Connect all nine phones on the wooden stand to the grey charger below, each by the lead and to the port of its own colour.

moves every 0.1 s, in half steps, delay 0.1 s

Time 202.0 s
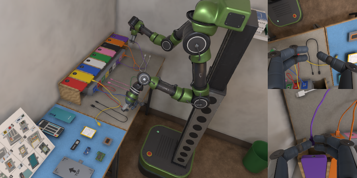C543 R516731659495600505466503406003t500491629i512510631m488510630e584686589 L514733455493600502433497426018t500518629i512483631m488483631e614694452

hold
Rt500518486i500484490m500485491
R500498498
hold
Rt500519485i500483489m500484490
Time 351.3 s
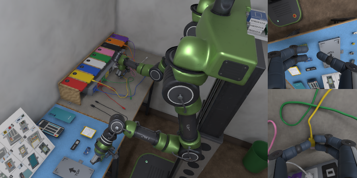C543 R500758568497600507430503428007t500488629i512512630m488512630e560692501 L483733374493600502433497426018t500518629i512483631m488483631e582695370

R464456461500460498500t500508495m500493497
R456472458500458498500t500509494i500492496
R448484460500460498500
R435498471498464500500t500510494m500492496
R427510483498470500500
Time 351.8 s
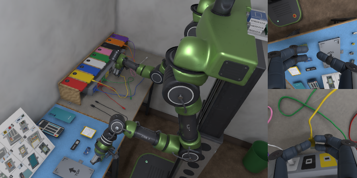C543 R491751560497600506453504412007t500488629i512512631m488512631e559692497 L483733373493600502433497426018t500518629i512483631m488483631e582695370

R432518497t500511493i500491495m500491495
R446520504500490500500
R468514507t500512492i500490495m500490495
R486508503i500490494m500490494
Rt500513491i500489494
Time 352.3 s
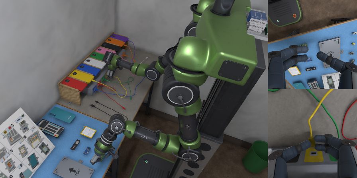C543 R479754560497600505463503407007t500488629i512512631m488512631e550688500 L483734373493600502433497426018t500518629i512483631m488483631e582694370

Rm500489494
Rt500514490
hold
R496498500
R490496504500500498500
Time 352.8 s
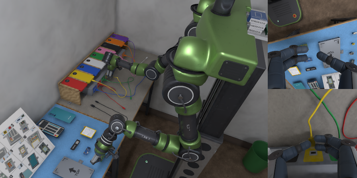C543 R479755560497600505463503407007t500488628i512512631m488512631e550688500 L483733373493600502433497426018t500518629i512483631m488483631e582694370

R484494505
R484496505
R486496503500498498500
R490498504
R492496504
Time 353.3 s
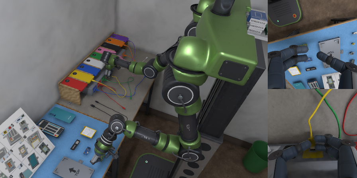C543 R476754561498600505464504407007t500488628i512512631m488512631e546685502 L483733373493600502433497426018t500518629i512483631m488483631e582694370

R492498504
R490498504t500515489i500487493m500487493
R488498504t500517488i500486492m500486492
R488496504t500519485i500484490m500484490
hold
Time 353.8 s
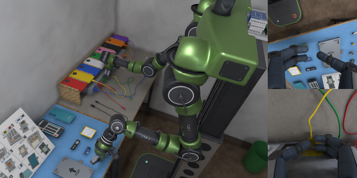C543 R475754561499600505464504407007t500488628i512512631m488512631e545684503 L483733373492600502433497426018t500518629i512483631m488483631e582695370

hold
hold
R498498502t500515489i500487493m500487493
R502498500t500506497i500495498m500495498
Rt500499500i500501500m500501500
R504500498502500504500t500498500i500502500m500502500
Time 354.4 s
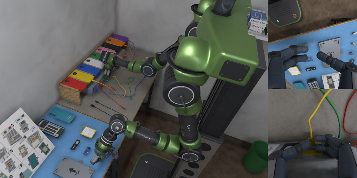C543 R475754561498600505464504407007t500488629i512512631m488512631e545684503 L483733373493600502433497426018t500518629i512483631m488483631e582695370

R510500494504494512500t500496500i500504500m500504500
R522502491507486520500
R530502489511480528500
R531502487511478530500
R522502491509484522500t500499501
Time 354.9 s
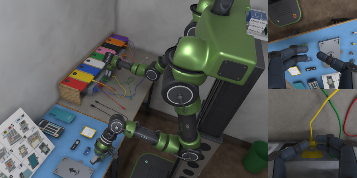C543 R477755560486599508471504404014t500484629i512516631m488516631e558692497 L483733373493600502433497426018t500518629i512483631m488483631e582694370

R512500494506490512500
Rt500499501
hold
hold
hold
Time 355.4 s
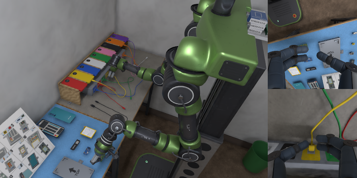C543 R479755560478597510476505403015t500484630i512516631m488516631e562694495 L483734373493600502433497426018t500518629i512483631m488483631e582695370

hold
hold
R504498498
hold
hold
hold
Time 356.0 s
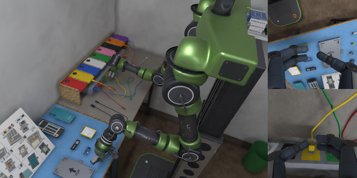C543 R479755559478597510476505403015t500484630i512516631m488516631e563694495 L483733373493600502433497426018t500518629i512483631m488483631e582695370

R500496492498500496500
R499496486496498492500
R494496488
hold
R494496500
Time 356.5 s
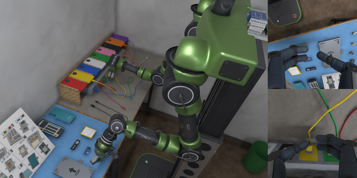C543 R479755558482598509477504403015t500484630i512516631m488516631e561694495 L483733373493600502433497426018t500518629i512483631m488483631e582695370

R494498502
R492498502
R492500500500502502500
R490498500
R486498499t500499500
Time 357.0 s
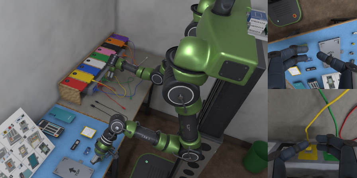C543 R478755558482598509476504403015t500484629i512516631m488516631e560693496 L483733373492600502433497426018t500518629i512483631m488483631e582695370

R482498501502500502500
R480496501
R478496503
R476494503
R476494503
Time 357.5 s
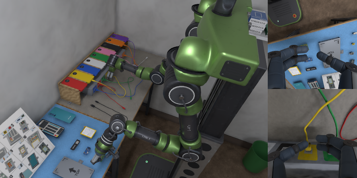C543 R477755558482598509475505403016t500483629i512516631m488516631e558692496 L483733373492600502433496426018t500518629i512483631m488483631e582695370

hold
hold
hold
R496496502t500499502
R508494500t500494502i500504500m500504500
R516478499t500493502
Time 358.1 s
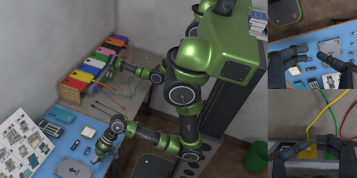C543 R477755558481598509475505403015t500484629i512516631m488516631e559693496 L483733373492600502433496426018t500518629i512483631m488483631e582695370

R526458495t500493501
R551442480500500500500
R574432463498504498500t500500499
R582422443496510492500t500502499
R573414425493516486500t500505500i500498500m500498500
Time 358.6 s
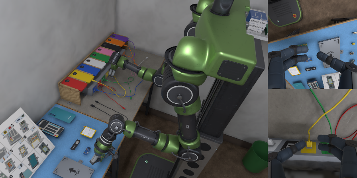C543 R485746555481598509475505403026t500477630i512520631m488520631e568697491 L483733373493600502433497425018t500518629i512483631m488483631e582694370

R550414406493518484500t500505497i500496498m500496498
R528420389495516484500t500503500i500498500m500498500
R507434376498510490500t500505497i500496498m500496498
R491446366500504498500t500499501i500500501m500500501
R478458361502500504500t500499501
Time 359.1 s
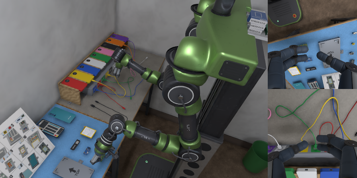C543 R493730534491599508466505406016t500483628i512516630m488516630e571698485 L483734373493600502433497426018t500518629i512483631m488483631e582695370

R468466361504496510500i500501501
R455474362504494512500
R445482368503494514500
R431490373499496514500
R421498381497500514500
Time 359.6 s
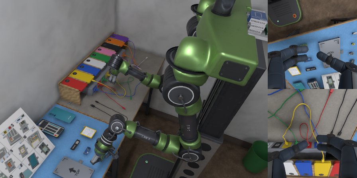C543 R484724506483598511468505405018t500481629i512517631m488517631e569697479 L483733373493600502433497426018t500518629i512483631m488483631e582695370

R408508392494504512500
R402520404492510508500
R397540426490516500500
R402562450488522492500
R421590475491526482500
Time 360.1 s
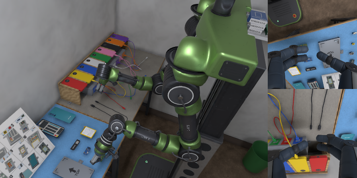C543 R464728486479598508462500407018t500481629i512517631m488517631e550691474 L483734373493600502433497426018t500518629i512483631m488483631e582695370

R446610492493528476500
R474620501495524478500
R492618504499516484500
R504602502
R506580500500504496500
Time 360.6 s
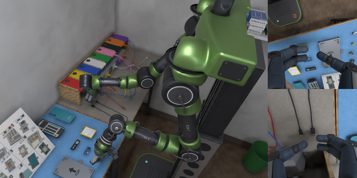C543 R455751484495600507448503415018t500481629i512517631m488517631e533680473 L482734373493600502433497426018t500518629i512483631m488483631e582694370

R506550500
hold
hold
hold
hold
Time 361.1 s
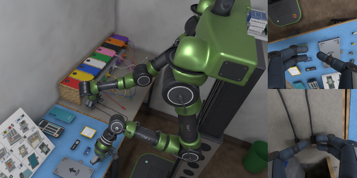C543 R455759484496600507447504415018t500481629i512517631m488517631e530677473 L483734373493600502433497426018t500518629i512483631m488483631e582694370

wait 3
R502498502
hold
hold
R498500502500496500500
R496504502500492500500
R496508500
R498514500
